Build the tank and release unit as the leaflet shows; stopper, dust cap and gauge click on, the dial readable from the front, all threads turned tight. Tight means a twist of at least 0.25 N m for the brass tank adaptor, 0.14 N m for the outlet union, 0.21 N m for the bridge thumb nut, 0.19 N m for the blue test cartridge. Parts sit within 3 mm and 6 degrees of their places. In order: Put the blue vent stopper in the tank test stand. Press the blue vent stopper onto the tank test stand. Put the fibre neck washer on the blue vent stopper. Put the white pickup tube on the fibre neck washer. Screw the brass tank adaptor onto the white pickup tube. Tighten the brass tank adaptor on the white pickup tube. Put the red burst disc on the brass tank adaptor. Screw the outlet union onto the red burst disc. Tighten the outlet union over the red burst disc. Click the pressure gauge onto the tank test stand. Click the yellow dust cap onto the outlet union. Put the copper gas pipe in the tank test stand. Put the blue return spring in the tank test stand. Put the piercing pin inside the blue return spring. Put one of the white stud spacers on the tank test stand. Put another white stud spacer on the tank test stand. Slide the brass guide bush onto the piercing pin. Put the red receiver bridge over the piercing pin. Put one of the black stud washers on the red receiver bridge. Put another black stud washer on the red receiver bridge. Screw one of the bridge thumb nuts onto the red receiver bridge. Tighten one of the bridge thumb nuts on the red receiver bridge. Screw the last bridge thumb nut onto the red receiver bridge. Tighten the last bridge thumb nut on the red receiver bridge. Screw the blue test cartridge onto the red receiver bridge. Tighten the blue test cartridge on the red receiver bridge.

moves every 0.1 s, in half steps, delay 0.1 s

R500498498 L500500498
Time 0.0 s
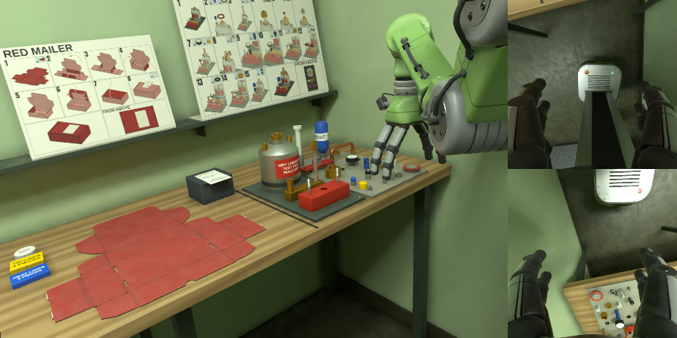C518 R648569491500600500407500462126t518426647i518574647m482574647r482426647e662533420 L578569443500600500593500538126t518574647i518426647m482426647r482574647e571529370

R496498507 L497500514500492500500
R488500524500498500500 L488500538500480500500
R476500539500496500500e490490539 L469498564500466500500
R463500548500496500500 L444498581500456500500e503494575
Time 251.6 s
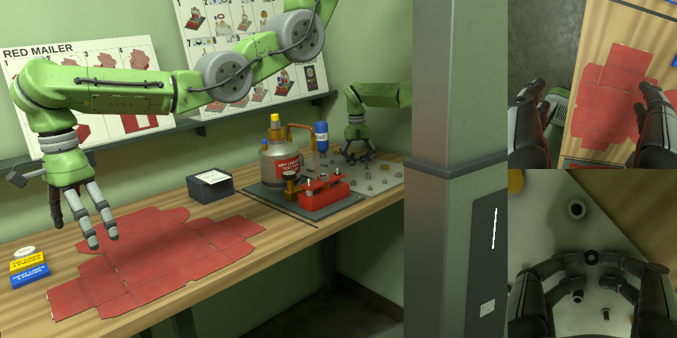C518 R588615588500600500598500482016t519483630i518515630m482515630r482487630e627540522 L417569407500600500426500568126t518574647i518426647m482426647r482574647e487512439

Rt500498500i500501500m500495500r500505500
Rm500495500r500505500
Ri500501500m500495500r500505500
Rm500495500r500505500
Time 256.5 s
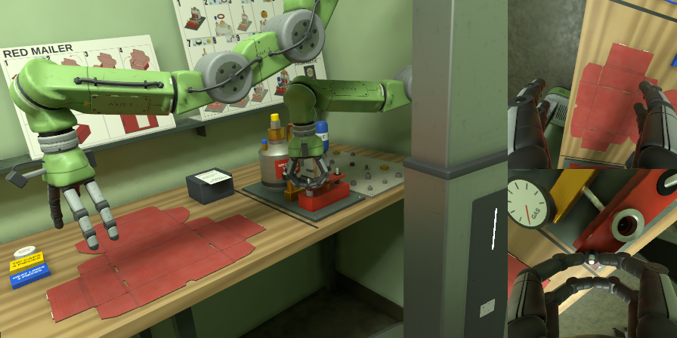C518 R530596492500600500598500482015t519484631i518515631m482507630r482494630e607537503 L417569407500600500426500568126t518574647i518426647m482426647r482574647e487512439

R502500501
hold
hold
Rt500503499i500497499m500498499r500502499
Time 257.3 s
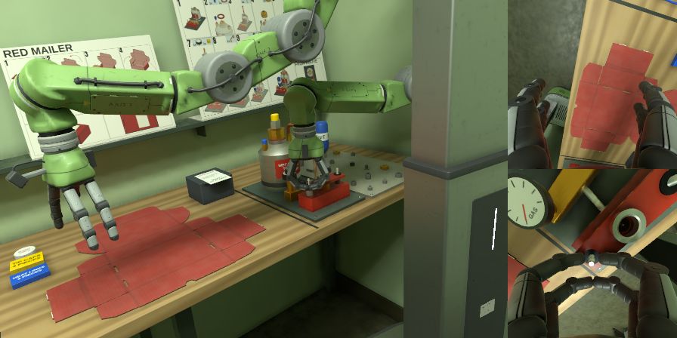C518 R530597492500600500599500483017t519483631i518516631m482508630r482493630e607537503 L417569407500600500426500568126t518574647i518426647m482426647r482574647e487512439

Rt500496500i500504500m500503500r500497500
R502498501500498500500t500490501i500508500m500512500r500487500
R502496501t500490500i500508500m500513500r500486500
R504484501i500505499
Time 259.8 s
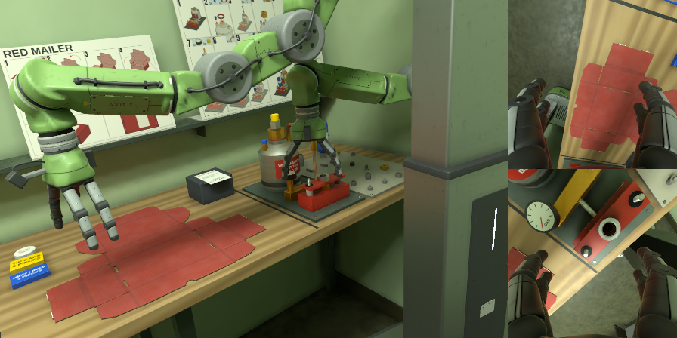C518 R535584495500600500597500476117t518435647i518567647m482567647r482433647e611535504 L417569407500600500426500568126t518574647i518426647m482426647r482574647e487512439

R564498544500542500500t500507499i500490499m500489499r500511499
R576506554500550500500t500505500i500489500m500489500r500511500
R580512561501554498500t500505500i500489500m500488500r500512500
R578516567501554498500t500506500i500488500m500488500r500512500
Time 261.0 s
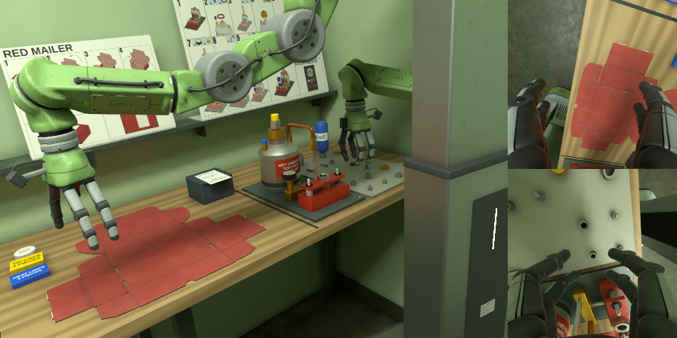C518 R576593537499600499528500404048t518466647i518530647m482528647r482472647e645541502 L417569407500600500426500568126t518574647i518426647m482426647r482574647e487512439

R571522577502550499500t500508498i500485496m500486496r500514496
R572522575501550498500t500502500i500498500m500499500r500501500
R571524571501550498500t500501501
R564524560502546499500t500501501
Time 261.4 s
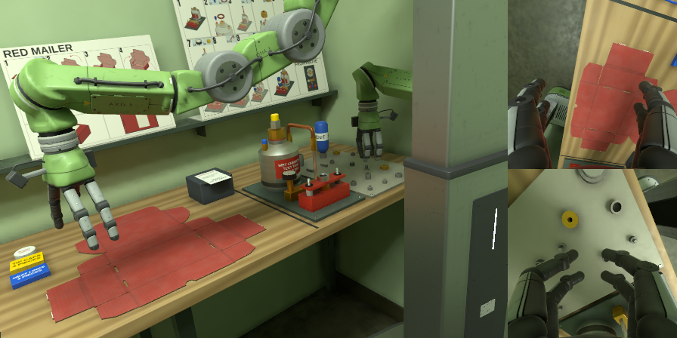C518 R591598552500600499493499400035t518473647i518524646m482523646r482477646e644542498 L417569407500600500426500568126t518574647i518426647m482426647r482574647e487512439

R553526547502538499500
R535526529502524499500i500501500
R519526514502512499500m500501500
R507516506
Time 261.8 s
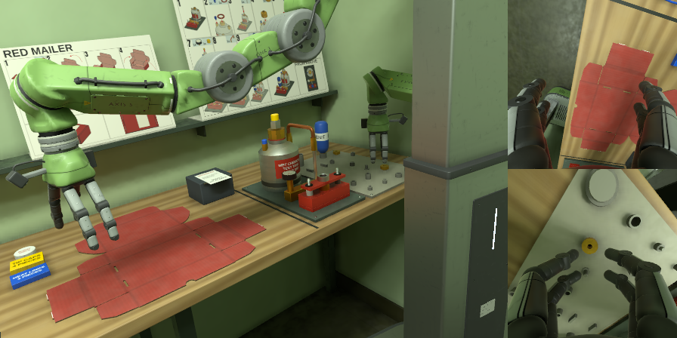C518 R598603559500600500474500403036t518474647i518526647m482525647r482475647e643542496 L417569407500600500426500568126t518574647i518426647m482426647r482574647e487512439

hold
hold
hold
R502510501499498502500
R502518501
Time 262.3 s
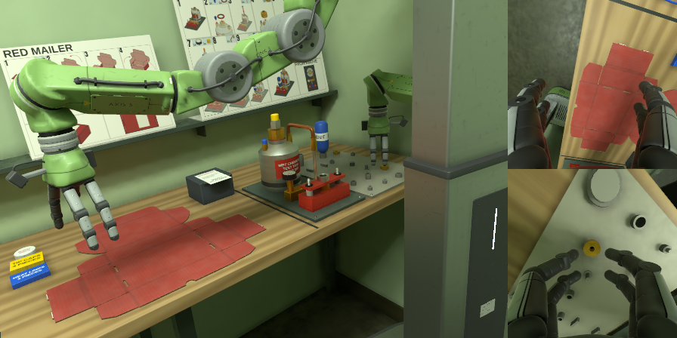C518 R598604559500600501474501404036t518474647i518526647m482526647r482475647e643543496 L417569407500600500426500568126t518574647i518426647m482426647r482574647e487512439

R502524501
R502526501
R502522499
R502512501
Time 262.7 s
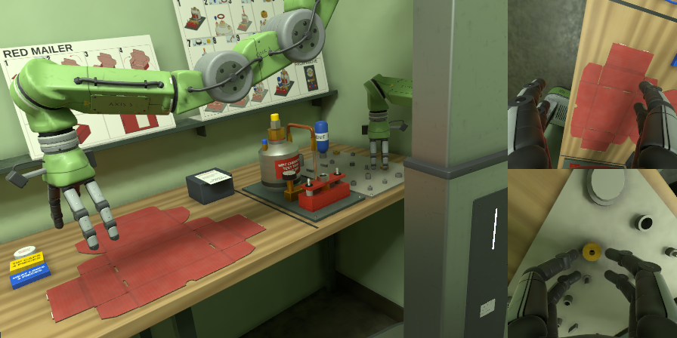C518 R598609559500600500474500403036t518474647i518526647m482526647r482475647e643543496 L417569407500600500426500568126t518574647i518426647m482426647r482574647e487512439

hold
hold
hold
Rt500506500i500494500m500494500r500506500
Rt500512500i500489500m500489500r500511500
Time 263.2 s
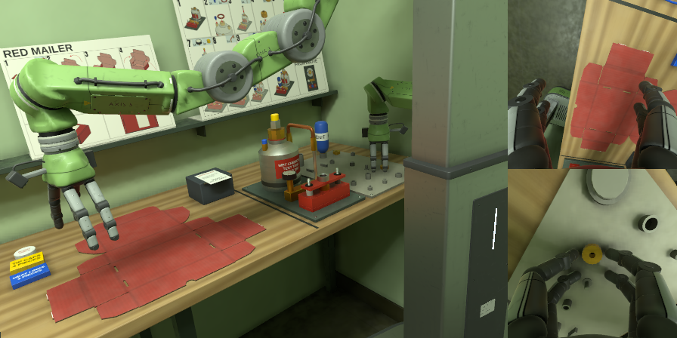C518 R598610559500600500474500403033t518476647i518525647m482525647r482476647e643543496 L417569407500600500426500568126t518574647i518426647m482426647r482574647e487512439

R502502501500498500500t500503499i500495499m500495499r500505499
Rt500506497i500489496m500490496r500510496
Rt500511495i500482493m500485494r500515494
R502500501500498500500t500514495i500481493m500484494r500516494
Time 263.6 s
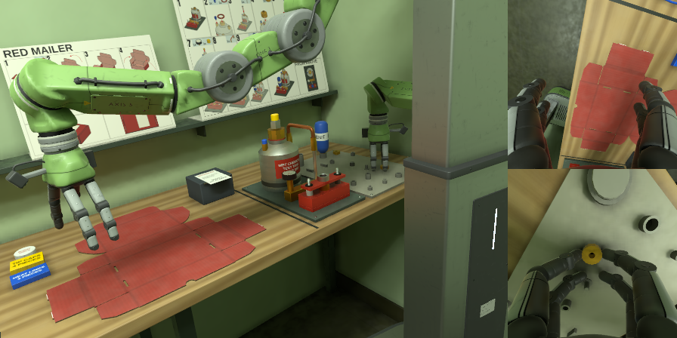C518 R598610559500600500475500403023t518480646i518519646m482512643r482489643e643543496 L417569407500600500426500568126t518574647i518426647m482426647r482574647e487512439

Rt500514495i500481493m500489496
Rt500515495i500481493
Rt500514495i500480493r500506498
R501496498500498500500
R494480492500500500500
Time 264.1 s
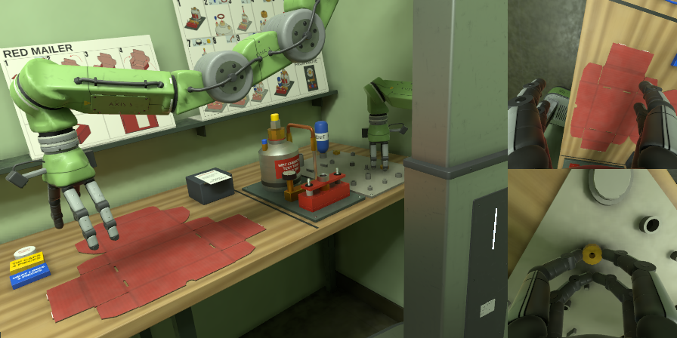C518 R598610559500600500476500403022t518481646i518519646m482506642r482494642e643543496 L417569407500600500426500568126t518574647i518426647m482426647r482574647e487512439

R482462482500504500500
R459452463500510500500
R436452442500514500500
R418454424499518502500
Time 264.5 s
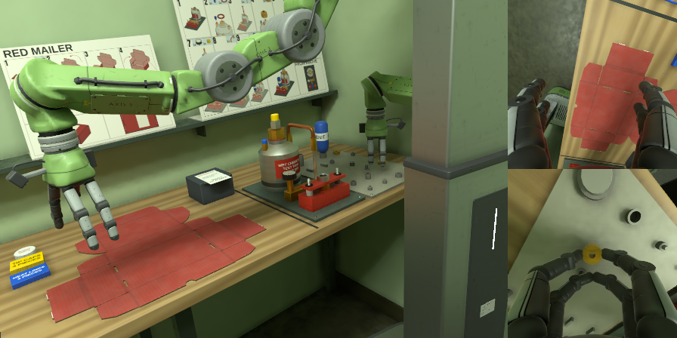C518 R592603554500600501472501404022t518481646i518519646m482506642r482494642e645542497 L417569407500600500426500568126t518574647i518426647m482426647r482574647e487512439

R408454417498522501500
R403454413498522501500
R401452412498522501500
R401450411498522501500
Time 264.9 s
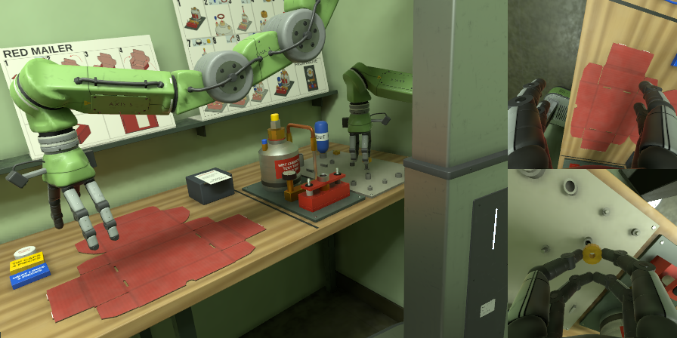C518 R573593536500600501459501409022t518481646i518519646m482506642r482494642e641543504 L417569407500600500426500568126t518574647i518426647m482426647r482574647e487512439

R403450413498522501500
R414458423498520501500
R431470436498516501500
R456494458498510501500
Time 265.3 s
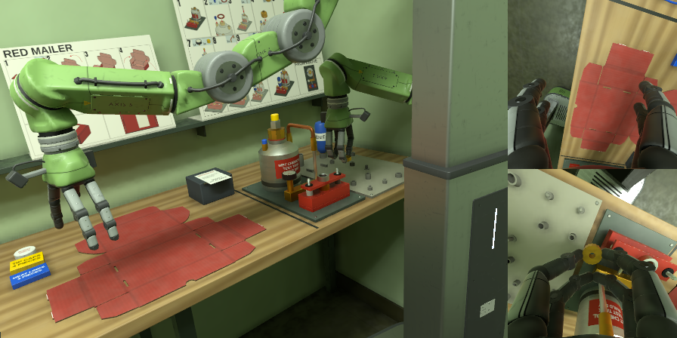C518 R555584520500600501446501416022t518481646i518519646m482506642r482494642e627541508 L417569407500600500426500568126t518574647i518426647m482426647r482574647e487512439

R478512477498506501500
R492514491
hold
hold
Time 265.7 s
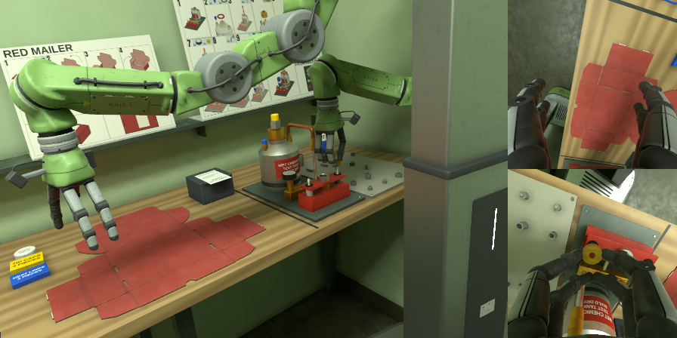C518 R550586515500600500442500418022t518481646i518519646m482506642r482494642e625542508 L417569407500600500426500568126t518574647i518426647m482426647r482574647e487512439

R502500501
hold
hold
hold
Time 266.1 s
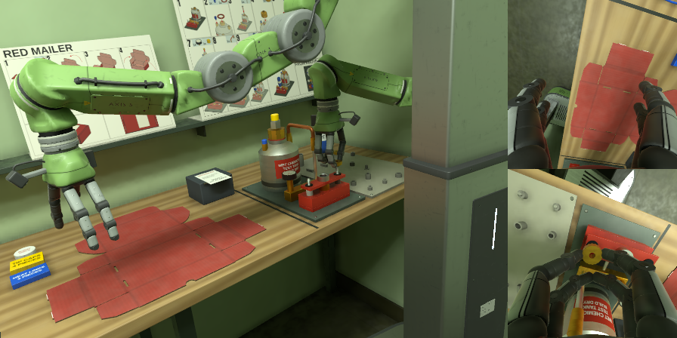C518 R550586515500600500442500418022t518481646i518519646m482506642r482494642e625542508 L417569407500600500426500568126t518574647i518426647m482426647r482574647e487512439

R502500501
R502504501
R502510501
R502512501
R502512499
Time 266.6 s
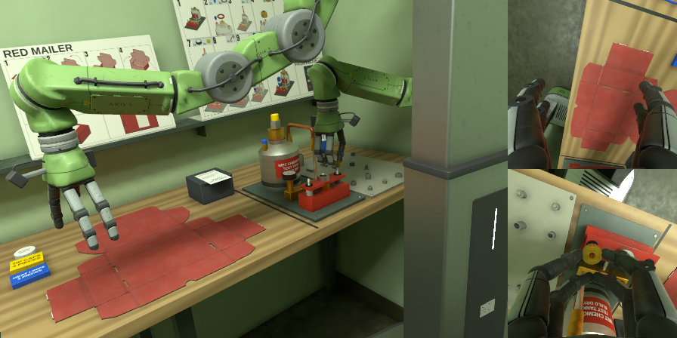C518 R550588515500600500442500418022t518481646i518519646m482506642r482494642e625543508 L417569407500600500426500568126t518574647i518426647m482426647r482574647e487512439

R502510499
R502510501
R502510501
R502512501
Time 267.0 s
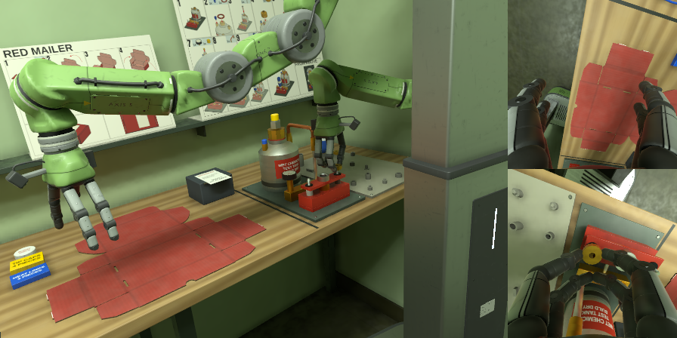C518 R550590515500600500442500418022t518481646i518519646m482506642r482494642e625543508 L417569407500600500426500568126t518574647i518426647m482426647r482574647e487512439

R502510501
hold
hold
R507502504500542500500
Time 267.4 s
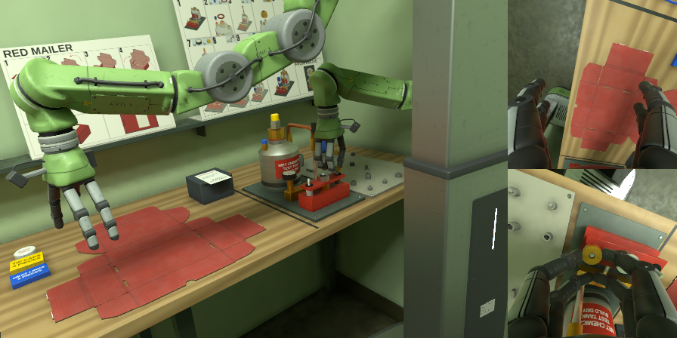C518 R550591515500600500442500418022t518481646i518519646m482506642r482494642e625543508 L417569407500600500426500568126t518574647i518426647m482426647r482574647e487512439

R512502508500584500500
R516502509500606500500
R519502506500608500500
R520502504500608500500
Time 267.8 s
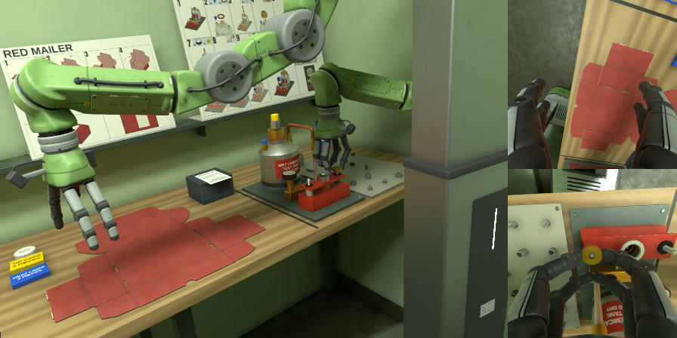C518 R552591517500600500408500461022t518481646i518519646m482506642r482494642e627544508 L417569407500600500426500568126t518574647i518426647m482426647r482574647e487512439

R519502499500608500500
R520502497500608500500
R519502493500608500500
R517502491500608500500
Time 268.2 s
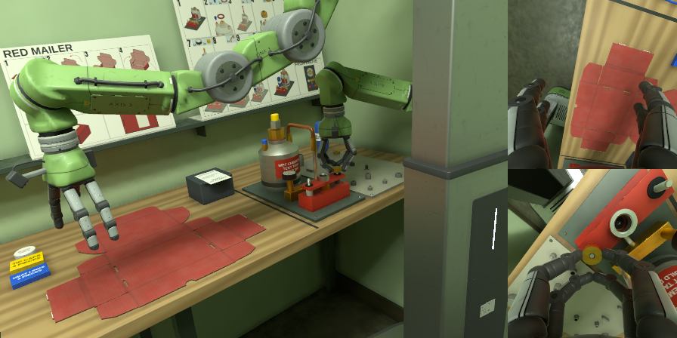C518 R555591517499600500406500535022t518481646i518519646m482506642r482494642e631546507 L417569407500600500426500568126t518574647i518426647m482426647r482574647e487512439

R515502490500602500500
R510502493501566498500
hold
R502502499500506500500
